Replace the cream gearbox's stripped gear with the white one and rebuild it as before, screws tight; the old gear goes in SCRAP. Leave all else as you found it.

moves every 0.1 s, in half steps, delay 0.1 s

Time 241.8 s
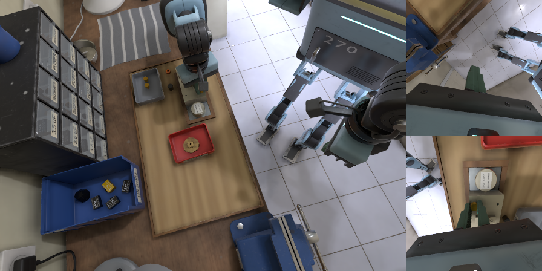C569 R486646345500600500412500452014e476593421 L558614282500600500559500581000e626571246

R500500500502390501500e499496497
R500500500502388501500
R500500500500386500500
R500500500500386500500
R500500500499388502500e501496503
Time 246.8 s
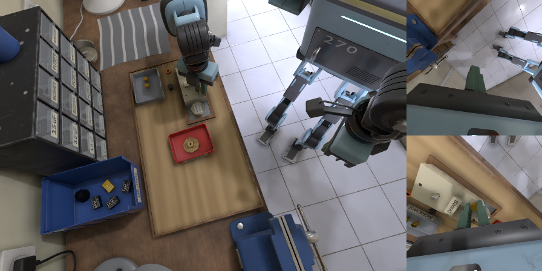C569 R486646345499600500579501438014e476593421 L558614282500600500559500581000e626571246

R500500500499612497500
R500500500499612497500e500496500
R500500500498614499500
R500500500498614499500
R500500500498612499500
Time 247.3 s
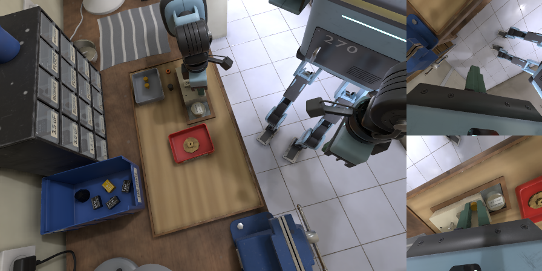C569 R486647345500600500473500404014e476593421 L558614282500600500559500581000e626571246

R500500500498612499500e500496500
R500500500498612499500
R500500500498592499500
R500500500500546500500
R500500500500512500500
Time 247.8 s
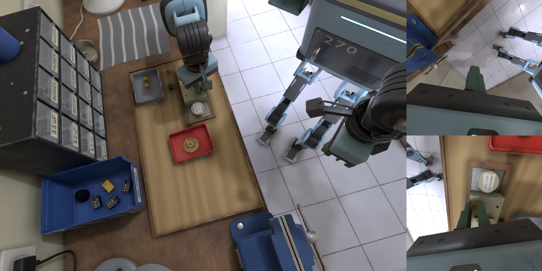C569 R486647345500600500411500455014e476593421 L558614282500600500559500581000e626571246

hold
hold
R500500500500452500510
R500500500500404500508
R500500500502390501500e500496500
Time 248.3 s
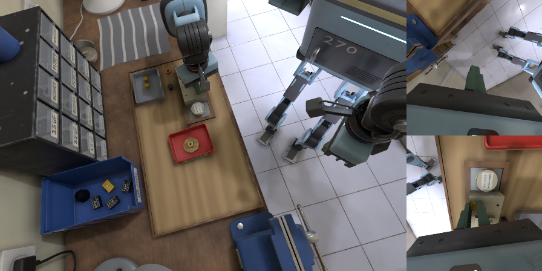C569 R486647345500600500424500436024e476594421 L558614282500600500559500581000e626571246

R500500500502388501500
R500500500502388501500
R500502500502388501500
R500500500500386500500
R500500500500386500500e500494500
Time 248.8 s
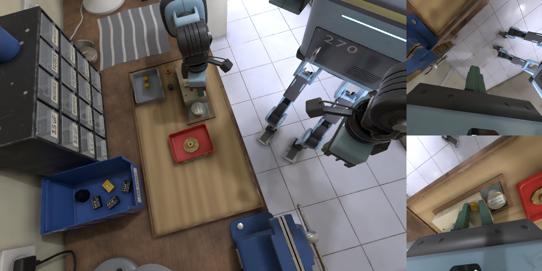C569 R486647345500600501530501405022e476594421 L558614282500600500559500581000e626571246

R500500500499388502500
R500498500499388502500
R500500500502388501500
R500500500502388501500
R500500500500388500500e501496503
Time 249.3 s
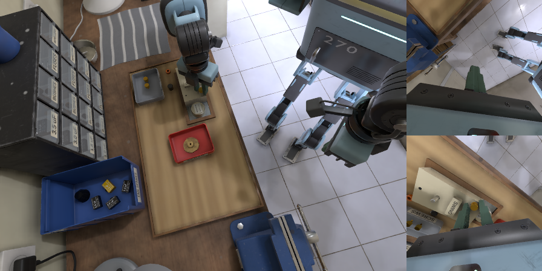C569 R486647345500600500598500480022e476594421 L558614282500600500559500581000e626571246

R500500500500386500500
R500500500502388501500
R500500500502388501500
R500500500500388500500e501496503
R500500500500388500500
